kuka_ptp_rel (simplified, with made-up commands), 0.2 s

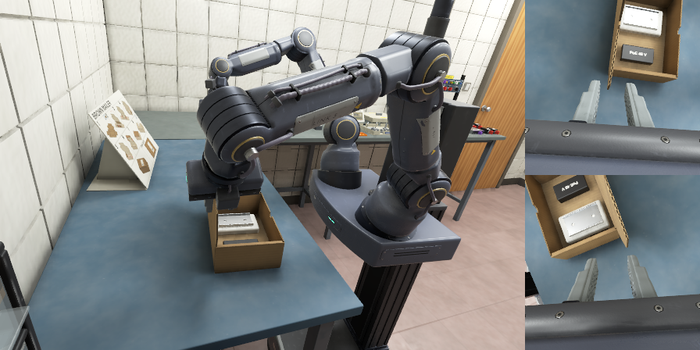R joints 12 29 19 86 2 61 -70, 521 -139 224, 8 51 -86, 96 -28 -8, 35. L joints 2 36 -21 64 26 88 -108, 546 270 239, -1 -57 -82, -100 -6 6, 29. Torso joints 578. Base. Camera 598 723 516, -24 -87 -42, -97 22 10

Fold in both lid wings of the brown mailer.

R: PTP_REL {A1 -0.45, A2 7.18, A3 3.27, A4 -11.79, A5 -0.19, A6 9.69, A7 -9.73}
R: GRIP(30.1)
L: PTP_REL {A1 -0.21, A2 0.20, A3 0.24, A4 -0.48, A5 -0.43, A6 0.54, A7 -0.83}
